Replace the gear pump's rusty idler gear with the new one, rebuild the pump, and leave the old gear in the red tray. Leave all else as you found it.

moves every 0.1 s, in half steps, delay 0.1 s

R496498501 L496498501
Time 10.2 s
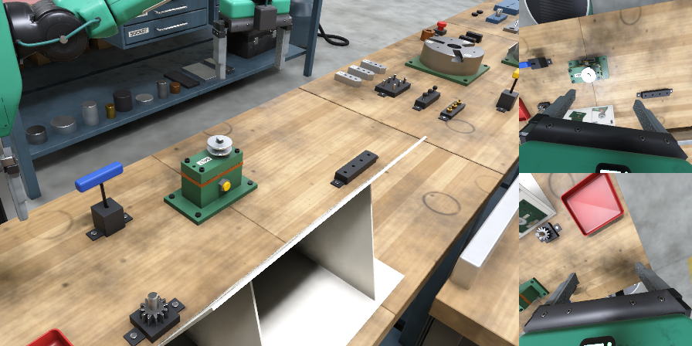C536 R416597351500600500413500450110e326556335 L499580443500600500586500551110e478546531

hold
L497498503
L499498504
R498498501 L500498506
L499500509498500501500e497500505
L499502511e496502508
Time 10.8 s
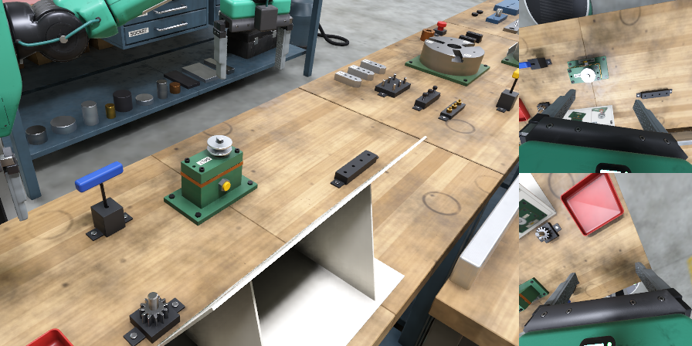C536 R416597351500600500413500450110e326556335 L500581443500600500586500551110e478547532

L500500515498502501500e496502508
L500502515e497506509
L501504516499502503500e497508511
L502506518499502503500e497510511
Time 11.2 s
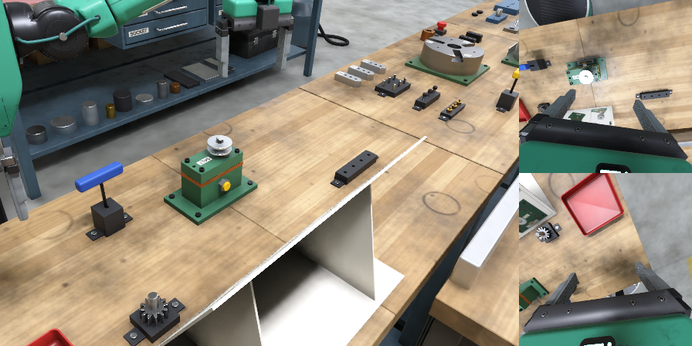C536 R416597351500600500413500450110e326556335 L500581446499600499587501550110e477548534

L502506518497502503500e498512513
L502506518497502503500e497514516
L502508518497504503500e496514514
L500512519497504503500e497518516
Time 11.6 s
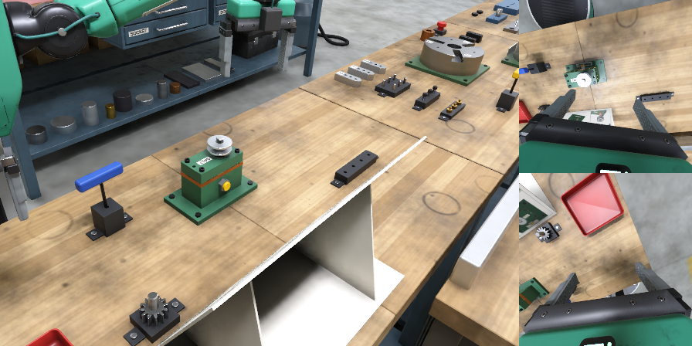C536 R416597351500600500413500450110e326556335 L501583450497600497587504549110e477551538

L500512519497504503500e499522515
L500514519497506503500e499522515
L499516517497508503500
L498516513495508504500
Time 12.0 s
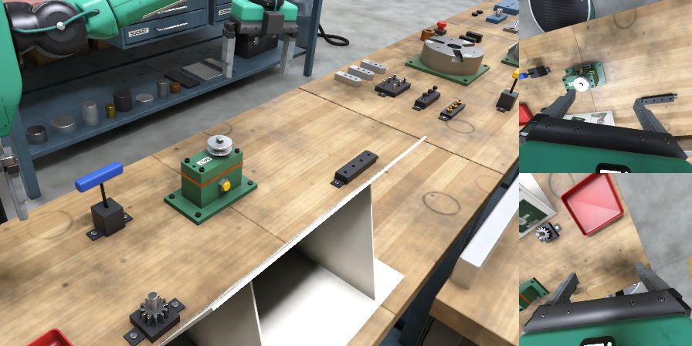C536 R416597351500600500413500450110e326556335 L502586453494600494589508545110e476556542

L495518512495508504500e502534512
L495520510495510504500e505540509
L494520508495510506500e506534505
L493520504495512506500e507534502
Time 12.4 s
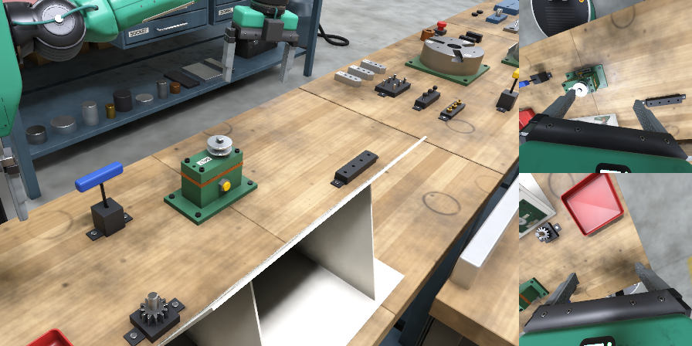C536 R416598351500600500413500450110e326556335 L502591456490599491591513539110e475562545

L492520501495514504500e510540499
L491520497493514504500e510538497
L487520494493516504500e511540494
L486520490495516504500e512538492
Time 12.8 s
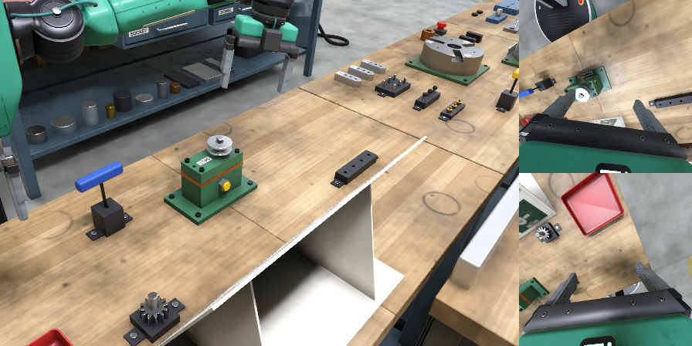C536 R416597351500600500413500450110e326556335 L501596456485598487594518529110e476568546

L485518486495518504500e513534489
L484516484495518504500e513528488
L484514482494520502500e514526485
L483512480494520500500e517526480
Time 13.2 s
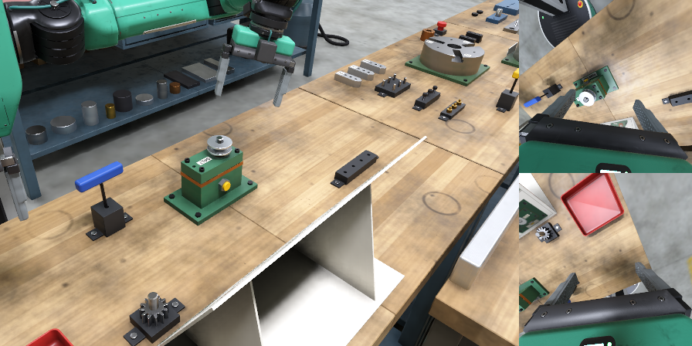C536 R416597351500600500413500450110e326556335 L499600453481597485596522516110e478575544

L482510476494522500500e518522477
L481508474496522499500e519516475
L481506474496522499500e517512476
L482504476496522499500e516510476
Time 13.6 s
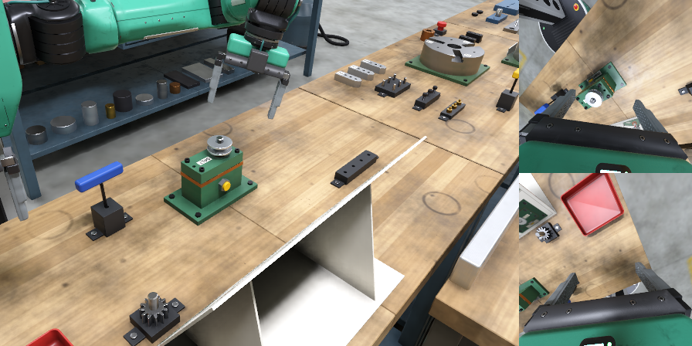C536 R416597351500600500413500450110e326556335 L495603448478596485598522500110e481580540

L482502476497522497500e517508476
L481498474497522497500
L482496476496522495500
L483494478498522494500
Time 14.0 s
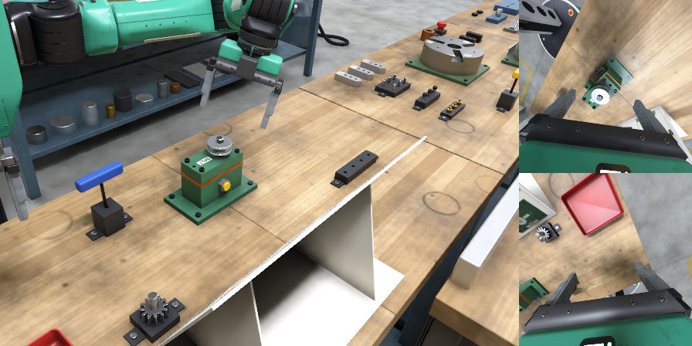C536 R416597351500600500413500450110e326556335 L492604442477596486596520483110e484581535

L483492480498522494500e514498472
L485492480500522494500e514496472
L486490483500520494500
L487490485499518492500
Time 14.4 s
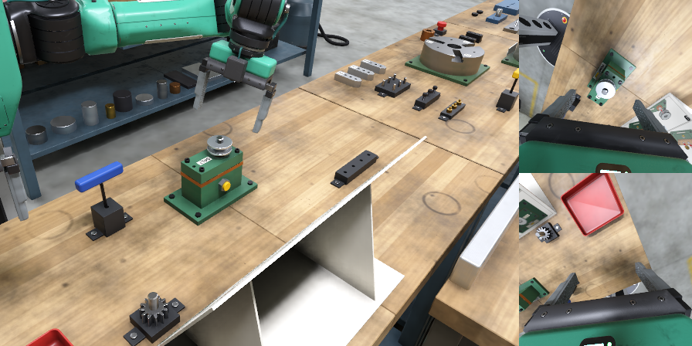C536 R416597351500600500413500450110e326556334 L489603438479597489593516467110e487581530

L488488489499518492500
Re505502503 L489486491501518491500e503458489
L491486492501516491500e498450494
L494482494501518491500e498446494
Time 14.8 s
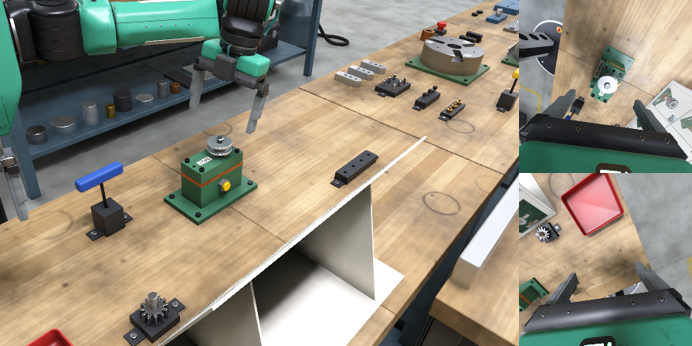C536 R416598351500600500413500450110e326556334 L487601435483598492589512456110e489580526

L492478496503520489500e498446494
L495472497504520486500e498440492
L496472501504520486500e497448497
L497476503504518486500e497456497
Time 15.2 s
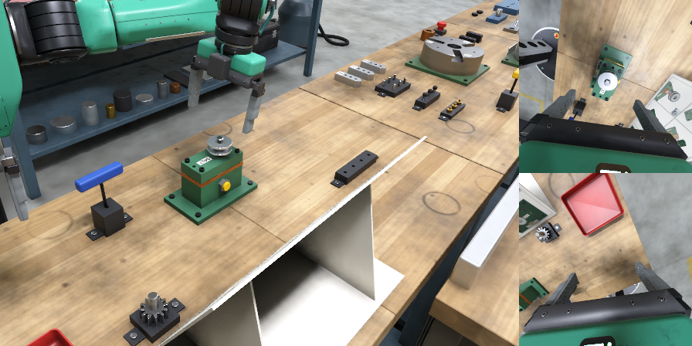C536 R416597351500600500413500450110e326556335 L486600433486599494585509448110e489575525

L499480504503514489500e496464495
L499486504502510493500e497474497
L499488504503508495500e497476497
L497488505502506493500e497482499
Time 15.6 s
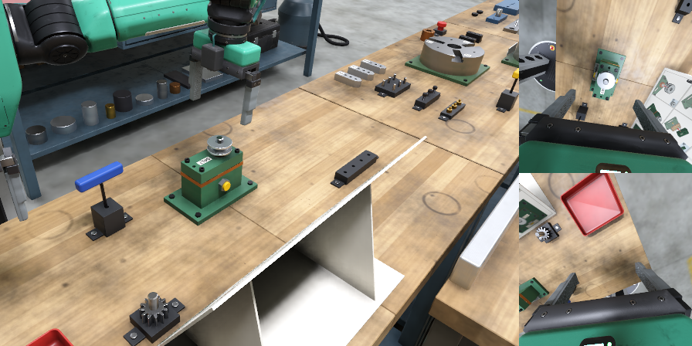C536 R416598351500600500413500450110e326556335 L487596434493600497580504440110e488568525

L497488505502506493500e497484499
L499490504e497484499
L499490504501504497500e497486499
L499492504501504496500e497488499
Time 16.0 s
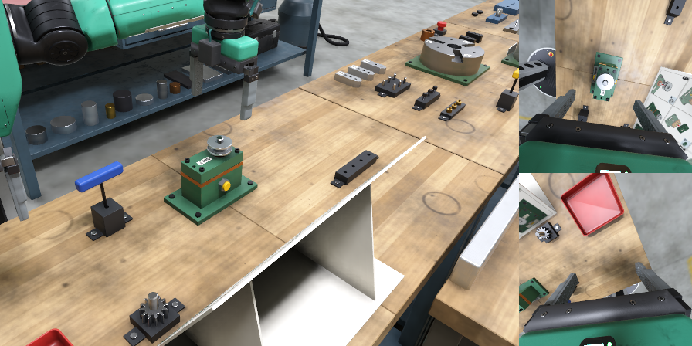C536 R416597351500600500413500450110e326556335 L487594435497600499577502436110e487564525

L497492505501504496500e497488499
L497492505501502497500e497488499
Le497490499
L499496503501500497500
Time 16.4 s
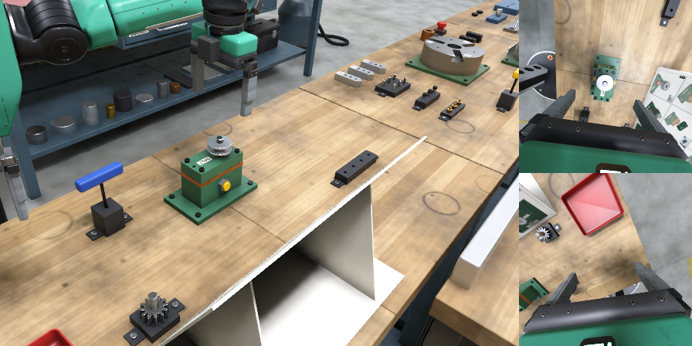C536 R416597351500600500413500450110e326556335 L487593436499600500576500435110e487562525

hold
hold
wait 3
L494496502
hold
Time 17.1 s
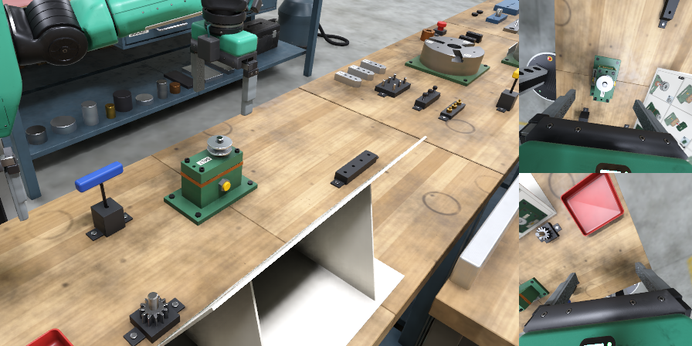C536 R416597351500600500413500450110e326556335 L487592436500600500576500435110e486562525

hold
hold
R503500516500510500460
R511504534500522500460
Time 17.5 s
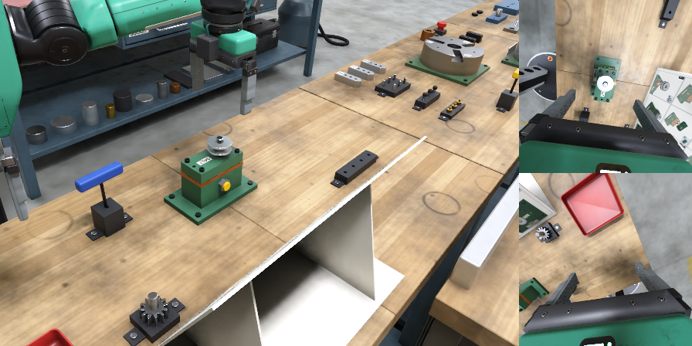C536 R416598351500600500413500451107e326556335 L487592436500600500576500435110e486562526

R520508557500536500460
R527512573500548500471
R533514584500556500500
R535514592500560500500
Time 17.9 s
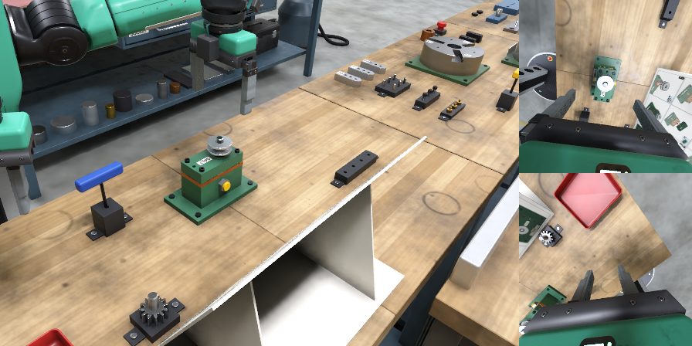C536 R422600364500600500402500478045e332555338 L487592436500600500576500435110e486562526

R536514593500560500500
R536514593499562498500
R535514592499562498500
R535514590500560500500e556486549
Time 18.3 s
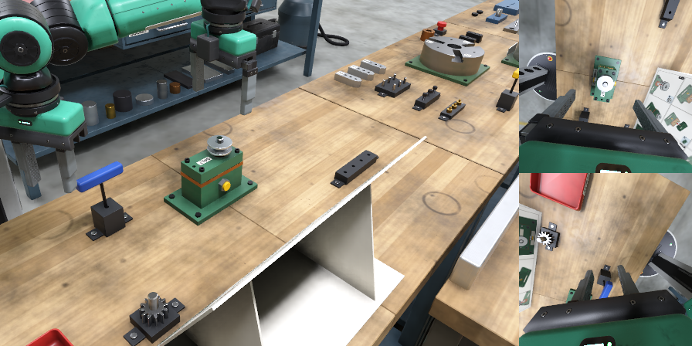C536 R430603383500600499403500523045e344553346 L487592436500600500576500435110e486562525

R532514586502556499500
R530512581499552498500
R521508560500540500500
R513504540500526500500
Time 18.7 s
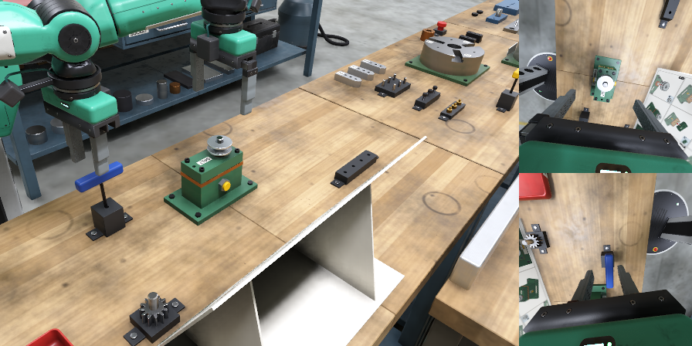C536 R438607401500600499419500559045e355550356 L487592436500600500576500435110e486561525

R505500517501514497500
R500498506
hold
hold
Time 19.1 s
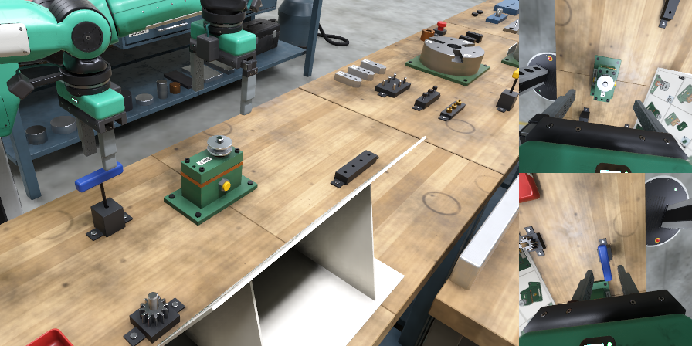C536 R439607405500600500425500566045e358550359 L487592436500600500576500435110e486561525

hold
hold
R496498501
hold
R496496501
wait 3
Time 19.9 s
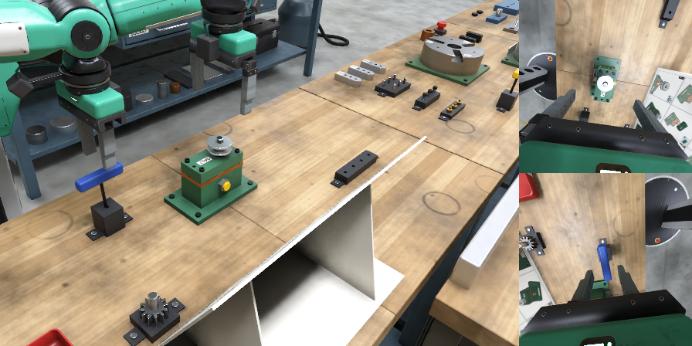C536 R439607405500600500425500566045e358549359 L487592436500600500576500435110e486561525

R496498499 L496496499500502500500
R495498497 L497496497 B500500501
R492498496500502500500 L496498493 B500500503
R492500494 L495498491500502500500 B500500505
R491498490500502500500 L494498487 B500500507
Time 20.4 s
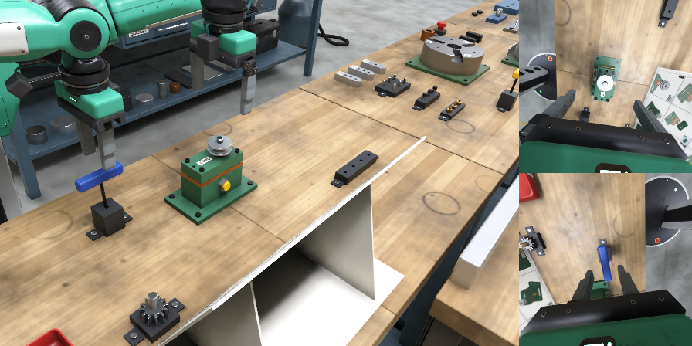C536 R439607404500600500425500566045e358549359 L487592436500600500575500434110e486560525

R490498488500504500500 L493498483500504500500 B500500508
R488498487 L491498480 B500500510
R486498483500504500500 L491498478500504500500 B500500511
R486498481500506500500 L490498474500506500500 B500500513
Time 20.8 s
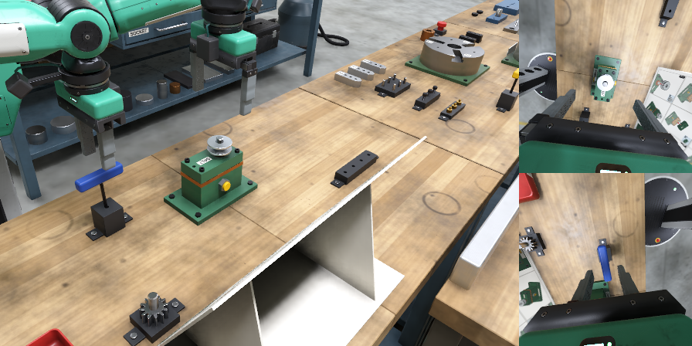C536 R439607404500600500425500566045e358549358 L487592436500600500575500434110e485557526

R485498480500506500500 L490496470498506501500 B500500514
R483498478500506500500 L490496468498506501500 B500500515
R480498477498506501500 L489498466499506498500 B500500516
R479498475498508501500 L487498464499508498500 B500500518
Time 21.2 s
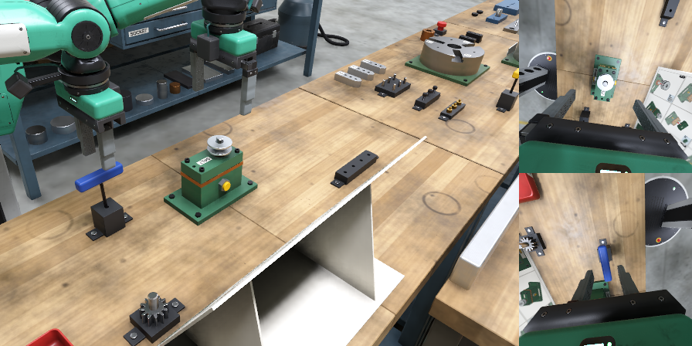C536 R439607404500600500425500566045e360549355 L487592435499600500575500434110e483552527

R479498473500508500500 L485498461500508500500e501466462 B500500519
R478498471500508500500 L487498458500508500500e499462458 B500500521
R478498469500508500500 L488498456500508500500 B500500521
R478498469500508500500 L485498454498508501500 B500500522
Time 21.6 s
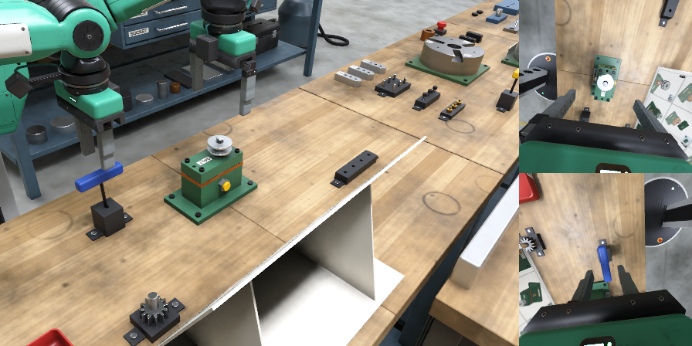C536 R439607404500600500425500566045e362549353 L487592436500600501575500434110e480544528

R477498467500510500500 L485498452498510501500 B500500523
R475498466500510500500 L484496450499510498500 B500500524
R475498466500510500500 L484498450500508500500 B500500524
R474498464500510500500 L484498449500510500500e503474449 B500500524
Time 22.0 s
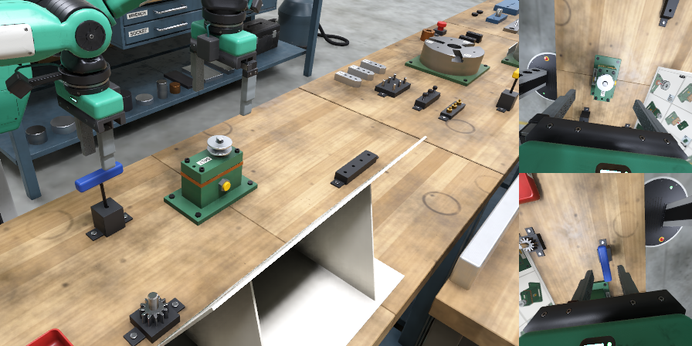C536 R439607404500600500425500566045e364548349 L487592436500600500575500434110e477539528

R474498464500510500500 L484498449500510500500e502474447 B500500524
R474498464500510500500 L483498447500510500500e502478447 B500500525
R474498464500510500500 L484496449498510501500e505484448 B500500525
R474498464500510500500 L484498449497510499500e505486448 B500500525
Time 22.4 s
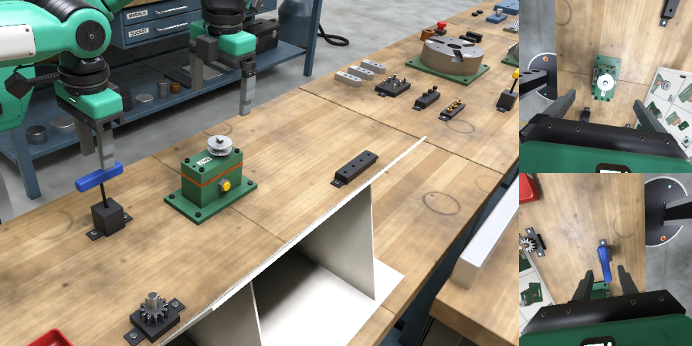C536 R439607404500600500425500566045e367548346 L487592435500600501575501434110e473533527

R474498464500510500500 L486498448499510498500 B500500525
R474498464500510500500 L484498449500510500500 B500500525
R474498464500510500500e472494477 L484496449500510500500 B500500524
R475498466498510501500 L484498449500510500500 B500500524
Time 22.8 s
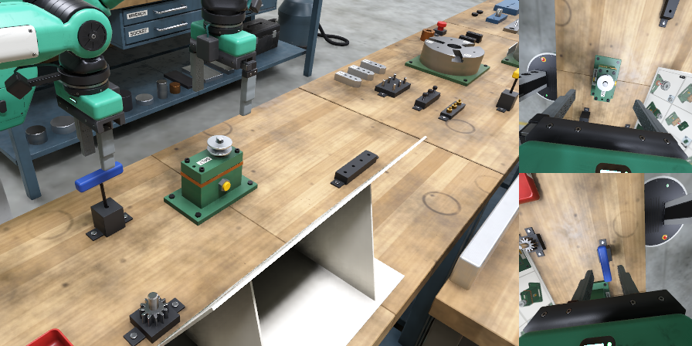C536 R439607404500600500425500566045e370548342 L487592436500600500575500434110e470531527

R475498466498508501500 L484498450500508500500 B500500523
R475498466500508500500 L485498452498508501500e503492451 B500500523
R477498467500508500500 L485498454497508499500 B500500522
R478498469500508500500 L486498456499508498500 B500500521
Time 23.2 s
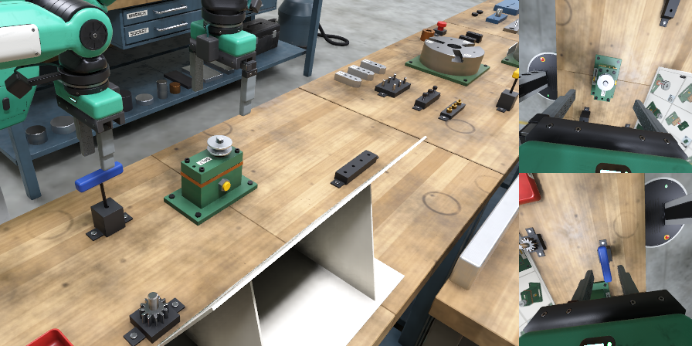C536 R439607404500600500425500566045e373547340 L487592435499600500575501434110e467529526

R478498471500508500500 L487498458500508500500 B500500520
R479498473500508500500 L489498459500508500500 B500500519
R481498474500508500500 L490498461500508500500e502496460 B500500518
R482498476500508500500 L488498464500508500500 B500500517
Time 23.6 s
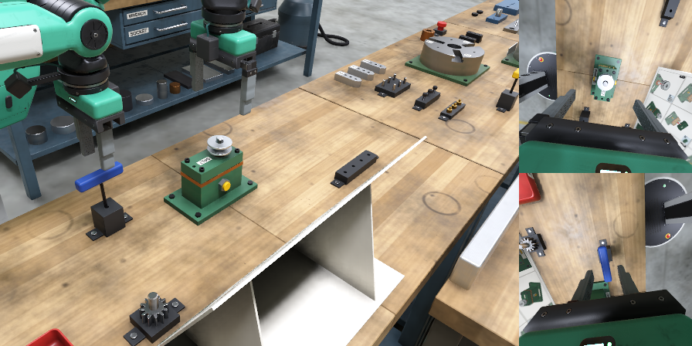C536 R439607404500600500425500566045e375547337 L487592436500600500575500434110e465528526

R482498476500506500500 L488496468499506498500 B500500515
R483498480500504500500 L489498472499504498500 B500500514
R486498481500504500500 L492498473500504500500 B500500513
R489498485500504500500 L493498477500504500500 B500500511
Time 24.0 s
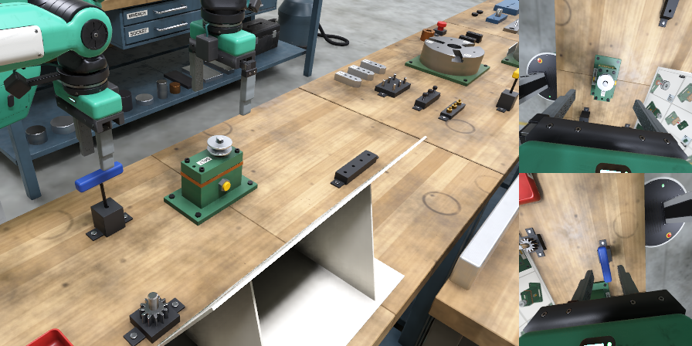C536 R439607404500600500425500566045e377547335 L487592436500600500575500434110e462527525

R489500487500504500500 L493500479498504501500 B500500510
R490498488500504500500 L493498483498504501500 B500500508
R493498492 L494498487 B500500506
R494498494500502500500 L495498491500502500500e499496484 B500500505
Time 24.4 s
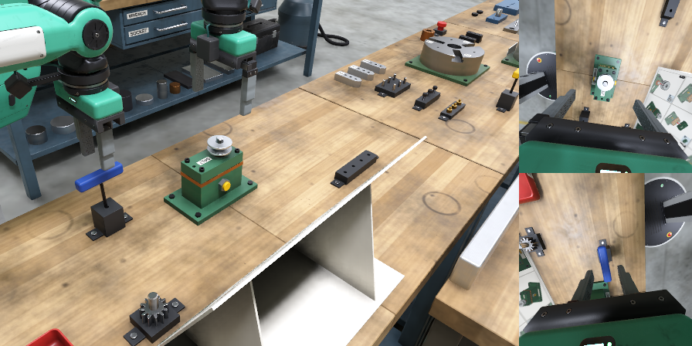C536 R439607404500600500425500566045e378547334 L487592436500600500575500434110e462527525

R494500495 L496498495
hold
R497498499 L497498499
hold
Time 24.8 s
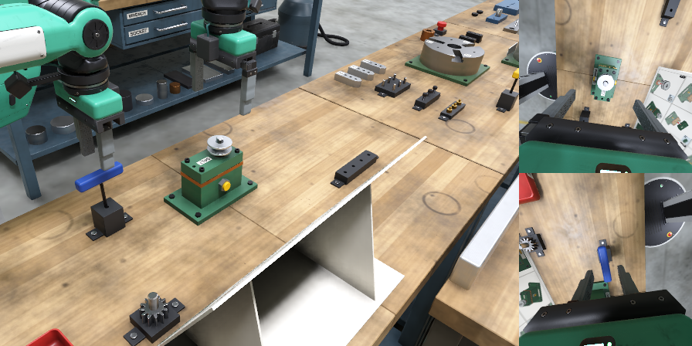C536 R439607404500600500425500566045e379547334 L487592436499600500575500434110e461527525

hold
hold
L498516501500500500460
L498536501
L499564503e515522495
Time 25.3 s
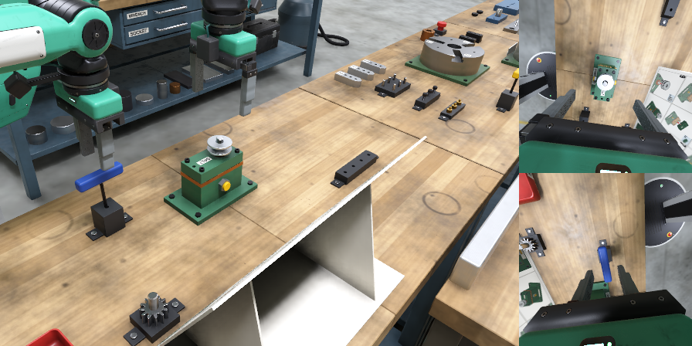C536 R439607404500600500425500566045e379547334 L487593435500600500575500434109e461527525

L499582503499500498500e517526493
L497584503e518530492
L497572503e518530490
L499552503e516526491
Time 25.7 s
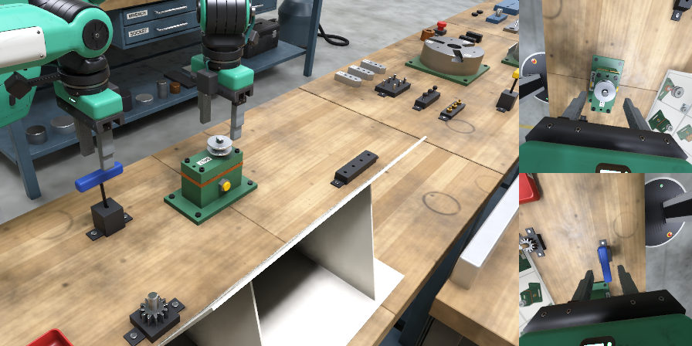C536 R439607404500600500425500566045e379548334 L487609436500600500575500434070e464532524

L498534501e515528495
L498516501e512522498
Le508512498
hold
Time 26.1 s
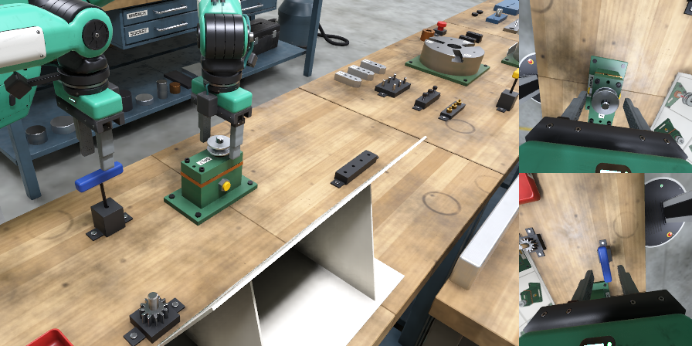C536 R439607404500600500425500566045e379548334 L487618436500600500575500434070e467537524

hold
L497498499500500500460
L498498501500500500460
L498498501500500500460
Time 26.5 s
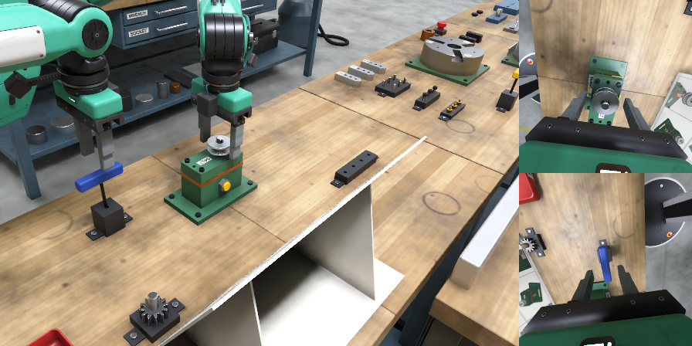C536 R439607404500600500425500566045e379547334 L487618436500600500575500434065e467537524

L498498501500500500460
L498496501500500500490
L498480501500500500490
L498462501499500498490
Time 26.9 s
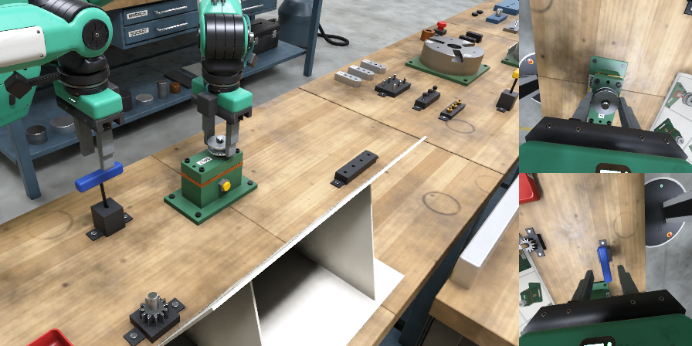C536 R439607404500600500425500566045e379547334 L487617436500600500575500434047e467537524

L502446506
L509442516e489484512
L524468543e493496530
L534504569e499514551
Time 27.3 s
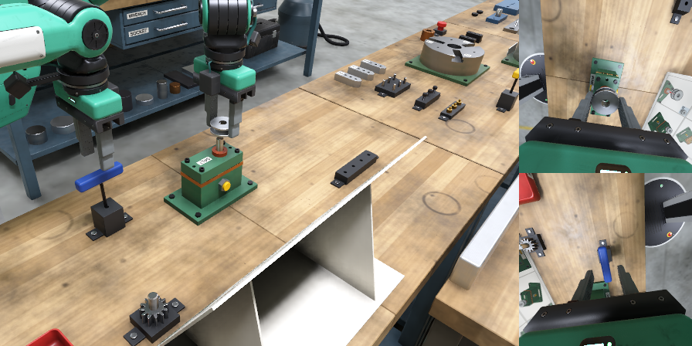C536 R439607404500600500425500566045e379547334 L489607438501600499575499434047e465534526

L527536586e510542570
L511552589e511556580
L501560590
L498558587e500556578
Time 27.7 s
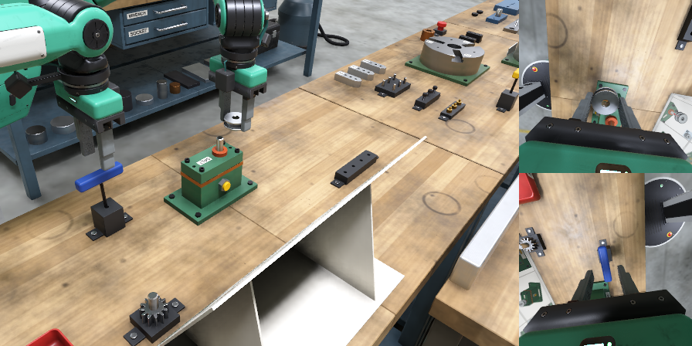C536 R439607404500600500425500566045e379547334 L494616456501600499575499434047e466541542

L496558587e495562577
L498560585
L497564564
L497566537e502544525
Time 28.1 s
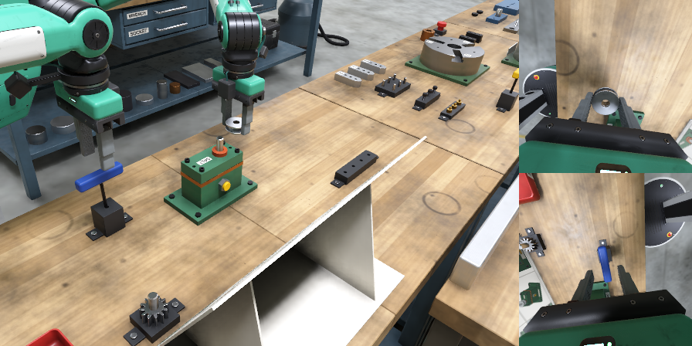C536 R439607404500600500425500566045e379548334 L494629474501600499575499434047e464553559

L499560515e511548507
L497552505
L497536499
L496524499
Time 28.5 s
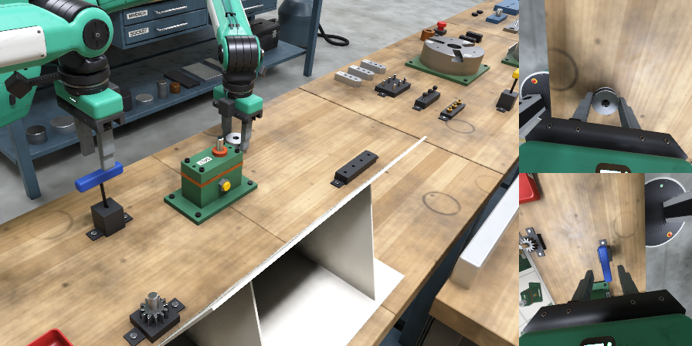C536 R439607404500600500425500566045e379547334 L494642478500600500575499434047e465561563

L497510499
hold
hold
hold
L497502499500500500523
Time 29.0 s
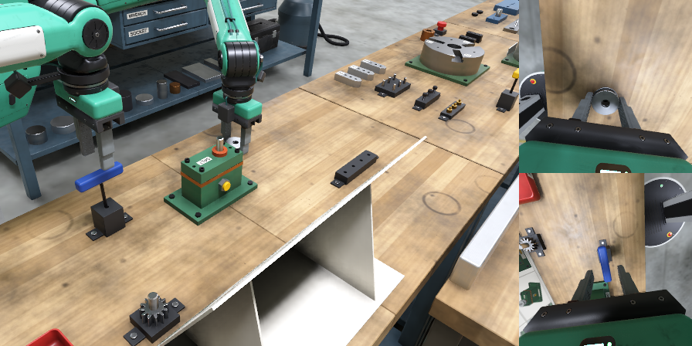C536 R439607404500600500425500566045e379547334 L494644478501600500575499434047e465563563

hold
hold
L496500501
L496490501
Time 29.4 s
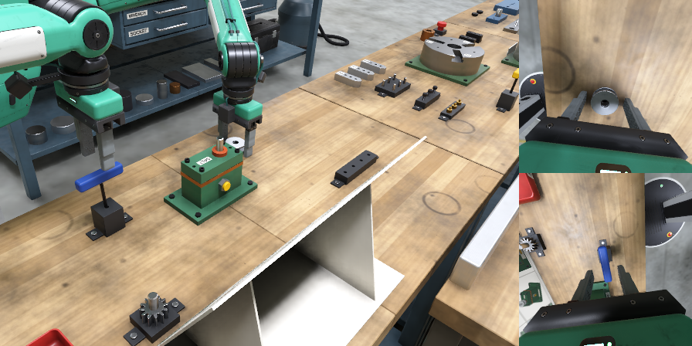C536 R439607404500600500425500566045e379547334 L494644477501600500575499434070e465563563

L496474501
L497448499
L496426495e493472498
L494418481e498466486
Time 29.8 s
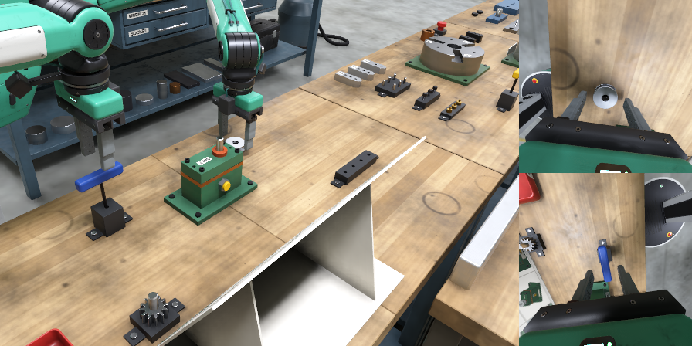C536 R439607404500600500425500566045e379547334 L494637478501600499575499434070e464561564

L490422455e509464462
L486434429e520466437
L485446413e523464419
L482454405e522466411
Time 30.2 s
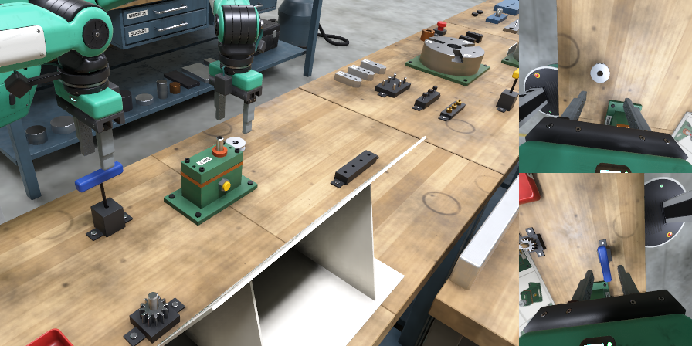C536 R439607404500600500425500566045e379547334 L492622467501600500575499434070e465554557

L481456401e520468405
L482458405e515472409
L482458411500500500500e510476413
L485464425e506482427
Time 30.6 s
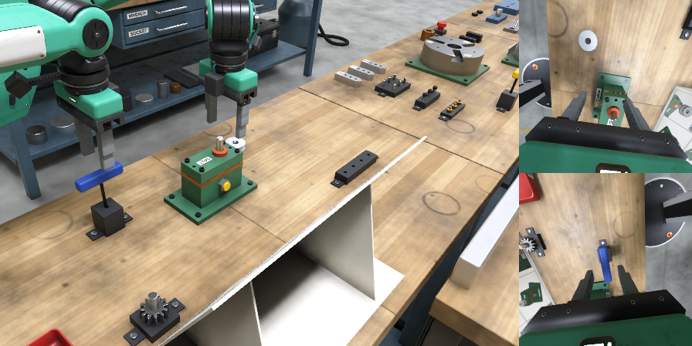C536 R439607404500600500425500566045e379547334 L489613446500600500575500434070e469546539

L489474447
L492486469
hold
L497496499
